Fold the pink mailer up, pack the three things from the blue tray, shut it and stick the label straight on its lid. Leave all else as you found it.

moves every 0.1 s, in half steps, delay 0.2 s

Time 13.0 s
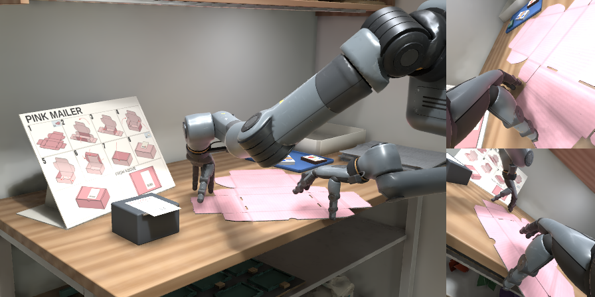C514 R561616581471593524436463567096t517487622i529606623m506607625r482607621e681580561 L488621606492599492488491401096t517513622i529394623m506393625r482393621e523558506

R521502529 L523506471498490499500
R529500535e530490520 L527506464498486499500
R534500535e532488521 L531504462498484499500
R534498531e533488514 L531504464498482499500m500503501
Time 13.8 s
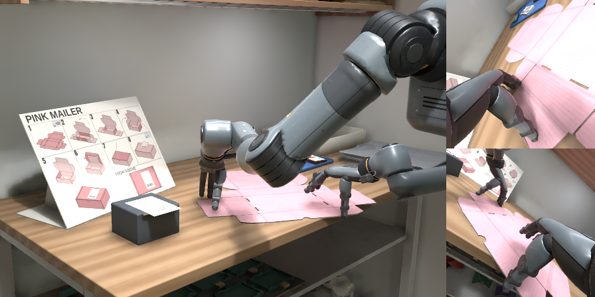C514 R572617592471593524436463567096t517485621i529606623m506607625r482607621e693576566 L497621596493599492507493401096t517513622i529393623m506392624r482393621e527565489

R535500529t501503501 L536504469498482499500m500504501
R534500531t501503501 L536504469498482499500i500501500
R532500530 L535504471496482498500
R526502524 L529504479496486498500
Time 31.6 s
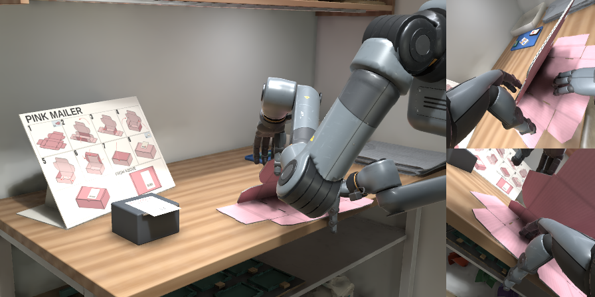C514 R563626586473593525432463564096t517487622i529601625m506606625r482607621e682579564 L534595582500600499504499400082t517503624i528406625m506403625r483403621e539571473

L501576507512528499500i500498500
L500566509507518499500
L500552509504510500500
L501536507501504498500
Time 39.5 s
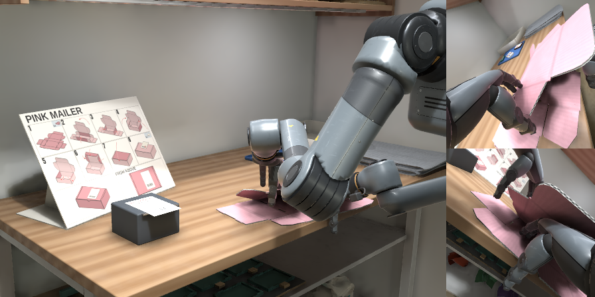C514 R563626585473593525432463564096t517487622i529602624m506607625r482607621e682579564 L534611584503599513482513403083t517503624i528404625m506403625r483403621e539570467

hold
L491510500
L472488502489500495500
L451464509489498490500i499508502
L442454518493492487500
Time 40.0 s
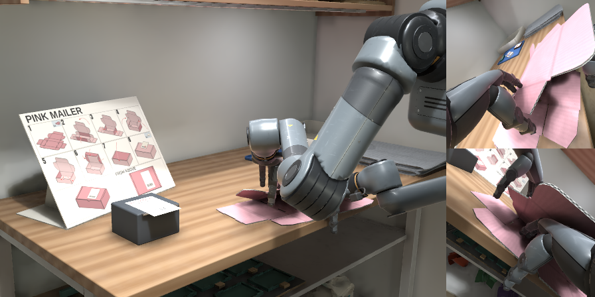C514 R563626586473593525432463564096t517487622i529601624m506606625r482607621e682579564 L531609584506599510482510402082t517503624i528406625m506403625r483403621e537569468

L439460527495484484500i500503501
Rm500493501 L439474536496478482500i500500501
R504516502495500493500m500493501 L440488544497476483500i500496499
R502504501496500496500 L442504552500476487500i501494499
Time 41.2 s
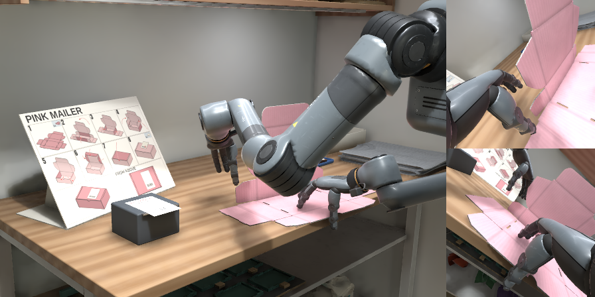C514 R563623586473593525432464564096t517487622i529601625m506606625r482607621e682579565 L508603602523597511511508401083t517503624i528404625m506403625r483403621e529567489

hold
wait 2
R501500498
R502498496 L501500498
hold
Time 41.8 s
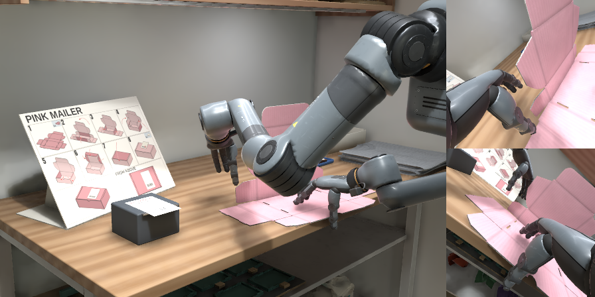C514 R563623586473593525432464564096t517487622i529606624m506607625r482607621e682578565 L508603602523597511511508401083t517503624i528404625m506403625r483403621e529567489

hold
R500502500
Rt500505502i500498501m500498500r500498500 L501500498t500499500m500502500r500502500
R512494499498496499500t500510502i499493501m500493500r501493500 L502496465499498502500t500493500i499506500m500507500r501508500
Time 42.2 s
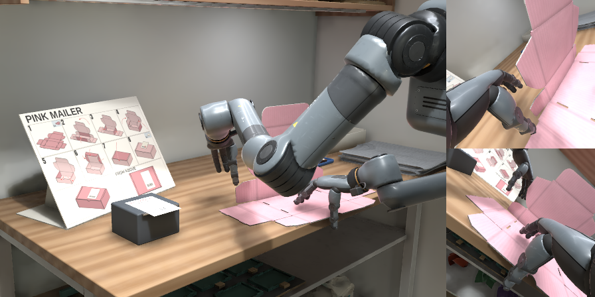C514 R563623585473593525432464564096t517487622i529606624m506607625r482607621e683579565 L508603601523597511511508401083t517503624i528404625m506403625r483403621e529567489

R527486496497492496500t500515502i499489501m500488500r501488500 L503492423497498505500t500489500i499511500m500512500r501513500
R536484496499492497500i499488500m500488500r501488500 L519494409495510509500t500489500m500512500r501512500
R538488497500494500500i499489500m500488500r501488500 L540502421495524513500t500490500i499510500m500512500r501511500e509494433
R534494504502500505500t500503500i499488500m500488500r501488500 L549512447495532513500t500492500i500503500m500505500r500505500
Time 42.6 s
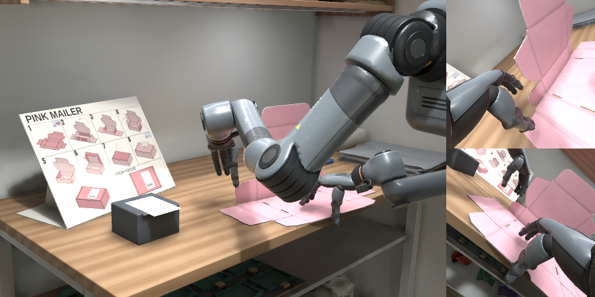C514 R568621585474594523429465561079t517500624i528595625m506596625r483596621e688577566 L509602588519598509509507401064t517494624i527413625m506414625r484415621e530566476

R529500508504504509500t500493499i499488500m500488500r501488500 L554518469494536512500t500497500i500504500m500504500r500504500
R527504509504506509500i500499500m500496500r501494500 L554518496495536511500t500498500i500504500r500501500
R525504508504508509500t500506500i500494500m500497500r501494500 L553518520498536508500i500501500
R523504507506508510500t500502499m500497500r500497500 L554520539501538507500t500490499i500506499m500504499
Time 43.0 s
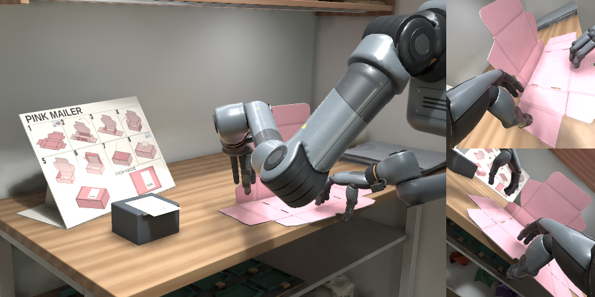C514 R574620586469592525432460561068t517498624i527582625m506583625r484582621e696576564 L520605581510599502483504401052t517488624i527419625m506420625r485421621e531565470

R523506507505508512500t500508499i500495500m500495500r500497500 L555522550501538507500t500498500i500501500m500501500
R524506510505508512500t500506499i500498500 L555520555499536506500
R525506508506508510500t500510500r500499500 L553520554500536504500i500499500
R523504507506506510500t500505500i500497500m500498500 L554520552502536505500m500499500
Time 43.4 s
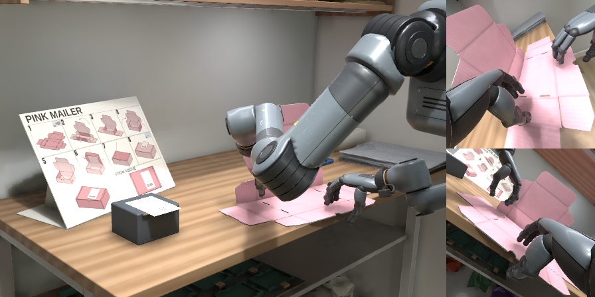C514 R580621588464588531439452564057t517505624i526579625m506579625r485579621e701576560 L532610591505600500456502410045t517483624i526421625m506422624r485421621e528565482

R523504507506506510500t501517499i499490499m500494499 L554522552502536505500
R520504505504506509500t500502500i500501500m500499500 L552534549502532505500
R515504505504504506500t500502500i500503500m500501500 L545548543502528505500
R509500505t499497500 L529544526501518503500
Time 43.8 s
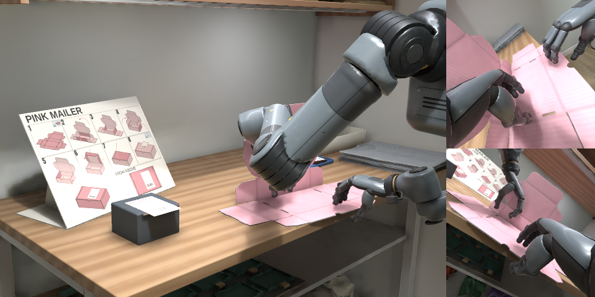C514 R585622589459583537447445564041t517517624i526574625m506576624r485579621e705575558 L545617603501600499432500427047t517485624i526421625m506421625r485421621e529566497

R504500502501502503500 L511530510
L500518500
L498518495
Lt499499500
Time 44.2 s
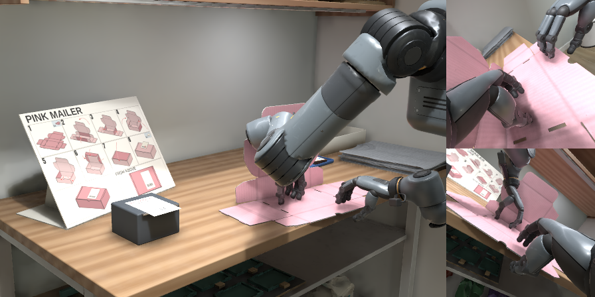C514 R586622590458582538448444564046t517515624i526578625m506578625r485579621e705574558 L548621606499600500428499431049t517486624i526421625m506421624r485421621e531566503

hold
L497518496
Lt499498499
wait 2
Lt499497500
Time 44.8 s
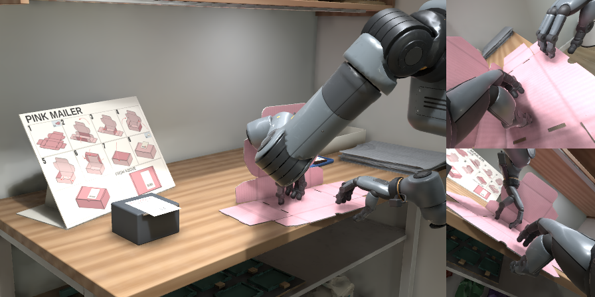C514 R586622590458582538448444564046t517515624i526578625m506578625r485579621e705574558 L548621606500600500428500431049t517487623i526421624m506421624r485421621e531566503

R498502504
Lt499496501i500499501m500499501
hold
Lt499496501
Lt499496500
R495500506 L497520496t499496500i500499500m500499500
R490500515e492498512 L497526496499500502500
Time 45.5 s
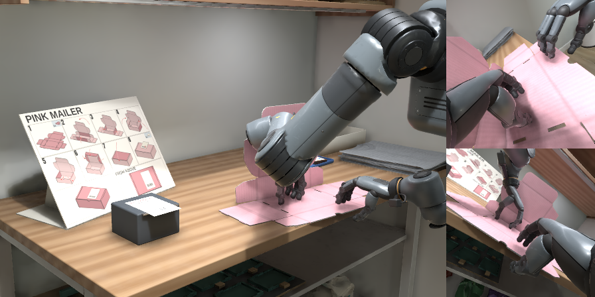C514 R586622590458582538448444564046t517515624i526578625m506578625r485579621e705574558 L548621606500600500428500431048t517486624i526421625m506421625r485421621e531566503

R486502522e487498516 L497530496
R486504524
R486494522498498499500 L497530496t499495500i500499500
R488472519496498500500
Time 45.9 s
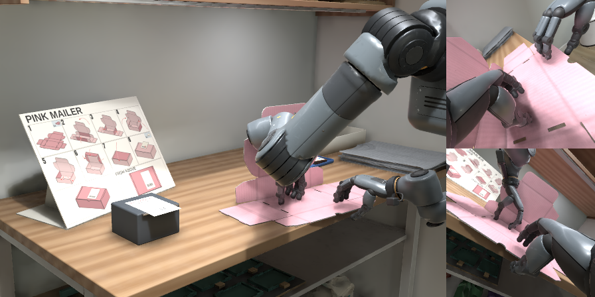C514 R583622593458582538448443564046t517515624i526578625m506578625r485579621e703574561 L548621606499600500428499431049t517486624i526421625m506421625r485421621e531566503

R488454519492496503500
R486450524489494504500
R478452534488494501500t501505500 Lt499495499
R472460542485494499500t501507500e486488545
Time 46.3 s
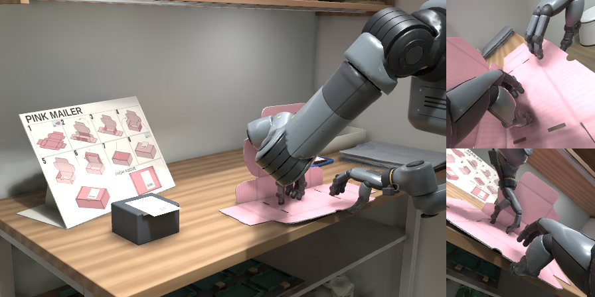C514 R582615596456583534447446565052t516510624i526578625m506578625r485579621e704573563 L548621606499600500428499431049t517486624i526421624m506421625r485421621e531566503

R467470548481496497500t501509500e479484554 Lt498495499
R463482555479496496500t501511500e471482557
R461494559478496495500t501512500 Lt498494500
R461508559479496494500t501512499
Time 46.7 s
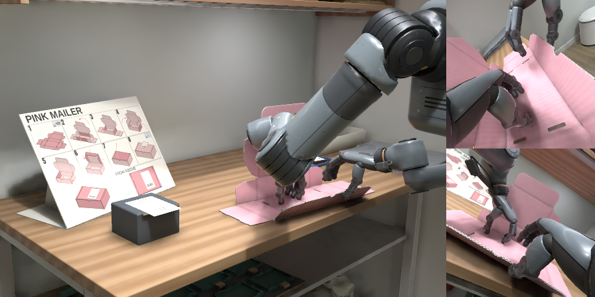C514 R576607603455587521444454569053t516509624i526578625m506578625r485579621e700570574 L548621606499600501428500430049t517486623i526421624m506421625r485421621e531566503

R465516552480496495500t501510499
R473520540484498496500
R480518530489500499500
R488512519494500499500 Lt498493500i500500501
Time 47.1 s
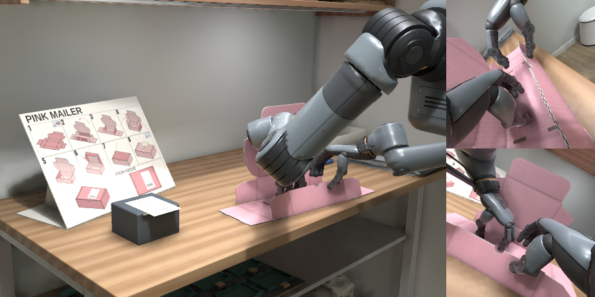C514 R569608613458591505440468574046t517516623i526578625m506578625r485579621e693566583 L548621606499600501428499430049t517486623i526421624m506421625r485421621e531566503

R494508512
hold
hold
Rt500507500 Lm500501500
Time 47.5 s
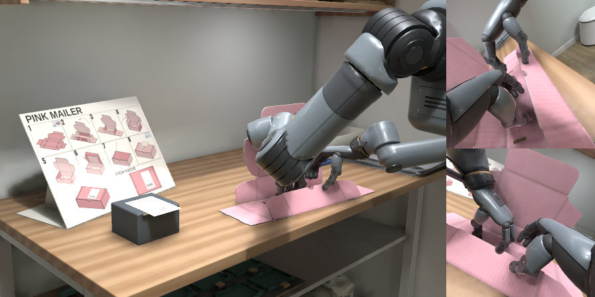C514 R568609614459591502440471574046t517516623i526578625m506578625r485579621e692566584 L548621606499600501428500430049t517486624i526421625m506420625r485421621e531566503

Lt497493499
Rt500506500
hold
Rt499506499
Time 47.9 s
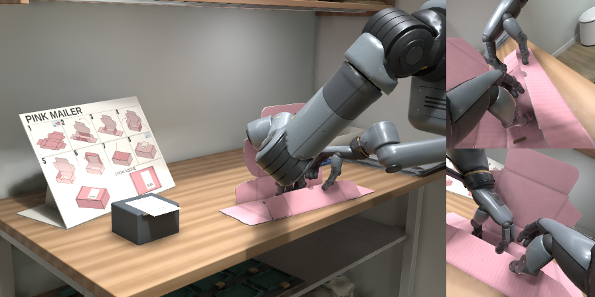C514 R568609615459591502440471574046t517516624i526578625m506578625r485579621e692566584 L548621606499600501428500430047t516485624i526421625m506421625r485421621e531566503

Lt499496500
Rt499505499 L498530495496500500500t500497500
hold
R500504504t500503500i500496500m500496500r500495500 Lt501498500
R506500496t500501500i500495500m500495500 Lt501499501i500499500
R513498487498498499500m500495500r500495500
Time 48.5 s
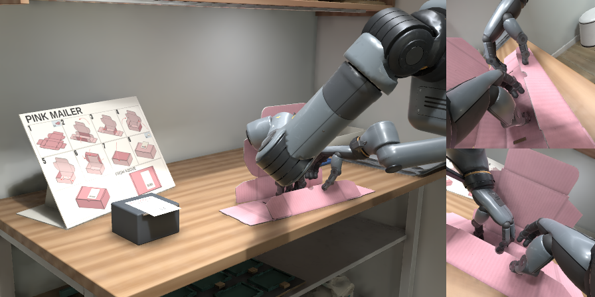C514 R568609615458591502440471574046t517516624i526578625m506578625r485579621e692566584 L548621606500600501428500430045t515483623i526422625m506421625r485421621e531566503

R515500483497498496500i500495500m500495500r500495500e518492505 Lt502500501m500499500
R514502480496500496500i500495500m500495500r500495500e516492504 Li500499500
R514508482494500495500t499499500i500495500m500495500r500495500 Lt503501500
R514514480494500495500i500495500m500495500r500494500
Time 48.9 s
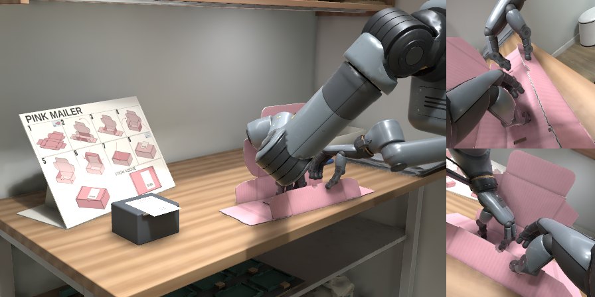C514 R571608610460591500439473574037t517517624i526571625m506571625r485571621e695564584 L548621606499600500428499431045t515483624i526422625m506421625r485421621e531566504

R514516482492500494500i500495500m500495500r500495500 Lt503501500m500499500
R513518484492500494500i500495500m500495500r500494500 Lt503502500
R513516484492500494500i500495500m500495500r500494500 Li500498500
R514514482490500493500i499495500m500495500r501494500 Lt504502500
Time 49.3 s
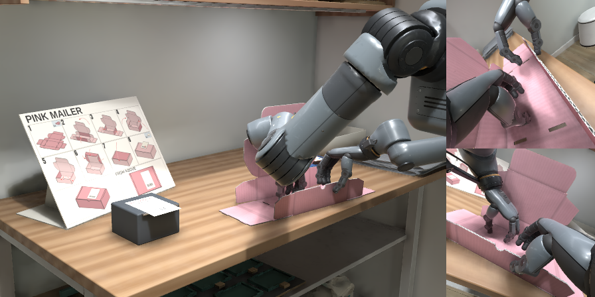C514 R575610606463593496438479575033t517516624i525566625m506566625r486566621e698564584 L548621606499600500428500431046t515484623i526422624m506421624r485421621e531566504

R514512482491500491500i499495500m500495500r501494500 Lt504502501
R512510486493500492500i499495500m500495500r501494500
R505508494i499494500m500495500r501494500 Lt504503501
Ri499494500m500495500r501494500 Lt505503501i500497501
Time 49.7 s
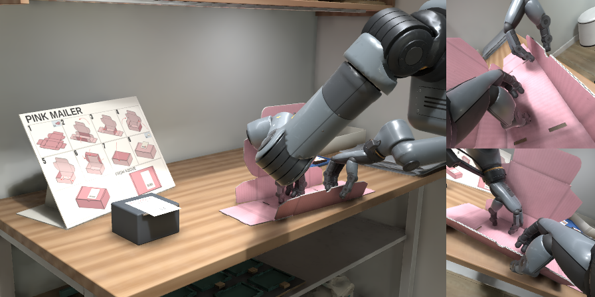C514 R578613601468594491437486577027t517517624i525560625m506560625r486559621e699563584 L548621606499600500428500431046t516484623i526422624m506421624r485421621e531566504

Ri499494500m500495500
Rt500506500i500498499m500499500 Lt505504501
Rt501517498i499493497m500497498
Rt502529494i499488495m500494497r500499499 Lm500499500
